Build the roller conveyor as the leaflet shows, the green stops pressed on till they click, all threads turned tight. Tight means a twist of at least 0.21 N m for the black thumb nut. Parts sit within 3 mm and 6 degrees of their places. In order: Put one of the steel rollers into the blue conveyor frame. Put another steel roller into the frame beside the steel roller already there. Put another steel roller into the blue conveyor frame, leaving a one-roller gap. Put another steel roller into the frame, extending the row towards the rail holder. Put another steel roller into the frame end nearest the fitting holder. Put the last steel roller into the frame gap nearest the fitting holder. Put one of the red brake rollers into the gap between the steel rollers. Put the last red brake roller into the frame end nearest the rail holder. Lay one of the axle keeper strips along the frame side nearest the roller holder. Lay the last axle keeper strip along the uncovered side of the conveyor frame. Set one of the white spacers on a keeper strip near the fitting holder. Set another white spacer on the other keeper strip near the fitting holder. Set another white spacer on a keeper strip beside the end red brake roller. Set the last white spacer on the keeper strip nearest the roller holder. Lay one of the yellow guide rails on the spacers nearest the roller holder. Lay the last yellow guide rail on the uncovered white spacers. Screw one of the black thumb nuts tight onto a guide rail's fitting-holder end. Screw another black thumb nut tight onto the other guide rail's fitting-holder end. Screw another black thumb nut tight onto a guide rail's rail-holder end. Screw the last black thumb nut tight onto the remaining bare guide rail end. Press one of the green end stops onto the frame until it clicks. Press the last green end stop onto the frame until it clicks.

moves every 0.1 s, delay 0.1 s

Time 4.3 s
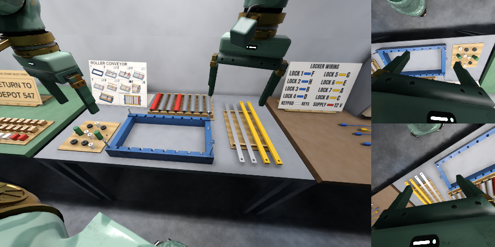C543 R533541316499600500407499538110e581497264 L430549319501600500407500537110e386489260 E522543

hold
B501500501
B503500505
R500500500 L500500500 B507501510
B511502514
B514502518
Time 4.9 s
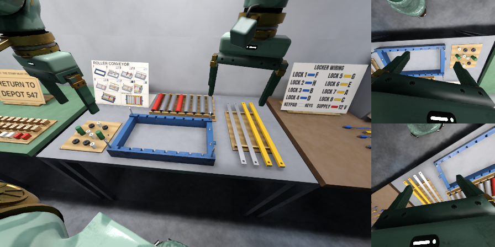C543 R533541316499600500407499538110e581497265 L430549319500600500407500537110e386489260 E522543

B516502523
B519503527
B522503530
B524503532
B526504535
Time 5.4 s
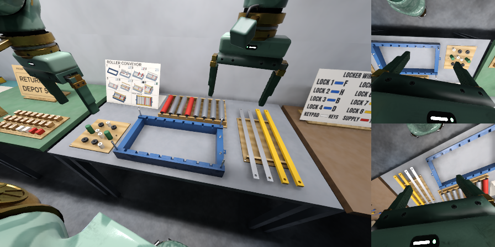C543 R533541316500600500407500538110e582497262 L430549319501600500407500537110e387489260 E522543

B527504537
B528504539
B529505539
B529505539
B528504538
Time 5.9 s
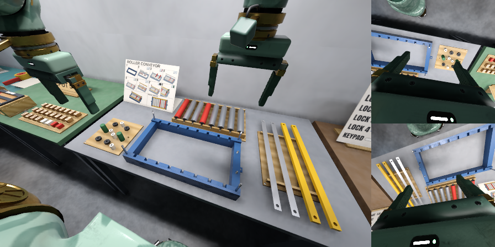C543 R533541316499600500407500538110e581497264 L430549319501600500407500537110e386489260 E522543

B528504537
B527504536
B524504534
B522504531
B520503527
